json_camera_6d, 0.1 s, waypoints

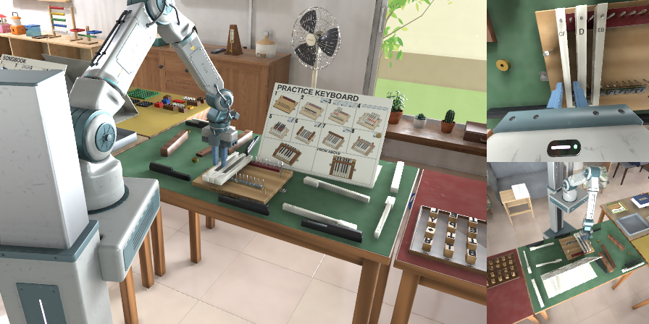R -80 2 1389, -2 91 42, 88 22 -42, 20. Base. Camera 1431, 2 -90 -43
{"arm": {"position": [-0.080, 0.002, 1.389], "rotation": [0.467, -0.366, 0.805, 0.884, 0.216, -0.415], "gripper": 0.020}, "base": [0.000, 0.000, 0.000]}

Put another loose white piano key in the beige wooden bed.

{"arm": {"position": [-0.077, -0.010, 1.381], "rotation": [0.464, -0.367, 0.807, 0.886, 0.214, -0.412], "gripper": 0.018}, "base": [0.001, 0.000, 0.000]}
